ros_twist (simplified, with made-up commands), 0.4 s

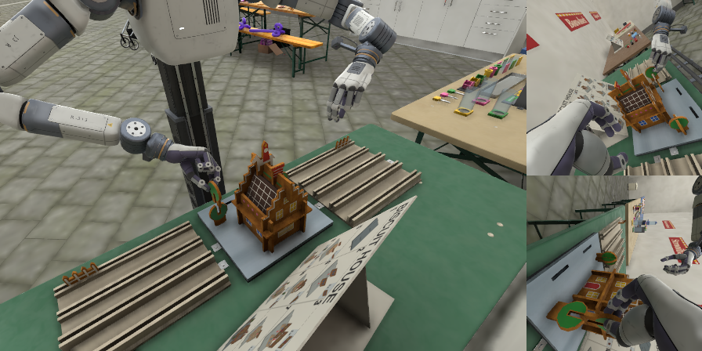R 369 -155 140, 75 7 -66, -7 100 2, 2, tips 15 37 124, 23 54 126, 7 54 125, -10 42 56, -22 42 51. L 477 199 273, 6 -22 -97, -26 94 -23, 31, tips 15 -24 124, 24 -70 125, 7 -70 125, -10 -40 66, -21 -39 60. Base. Camera 914 -356 618, -64 44 -63, 59 81 -4

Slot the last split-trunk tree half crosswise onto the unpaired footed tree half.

right_twist: {linear: {x: 0.000, y: 0.000, z: -0.058}, angular: {x: 0.00, y: 0.00, z: 0.00}}
right_gripper: {position: 0.000}
right_thumb: {thumb_x: 0.000, thumb_y: 0.000, thumb_z: 0.000}
right_index: {index_x: 0.000, index_y: 0.000, index_z: 0.000}
right_middle: {middle_x: 0.000, middle_y: 0.000, middle_z: 0.000}
right_ring: {ring_x: 0.000, ring_y: 0.000, ring_z: 0.000}
right_little: {little_x: 0.000, little_y: 0.000, little_z: 0.000}
left_twist: {linear: {x: 0.000, y: 0.000, z: 0.000}, angular: {x: 0.00, y: 0.00, z: 0.00}}
left_gripper: {position: 0.031}
left_thumb: {thumb_x: 0.000, thumb_y: 0.000, thumb_z: 0.000}
left_index: {index_x: 0.000, index_y: 0.000, index_z: 0.000}
left_middle: {middle_x: 0.000, middle_y: 0.000, middle_z: 0.000}
left_ring: {ring_x: 0.000, ring_y: 0.000, ring_z: 0.000}
left_little: {little_x: 0.000, little_y: 0.000, little_z: 0.000}
cmd_vel: {linear: {x: 0.000, y: 0.000}, angular: {z: 0.000}}
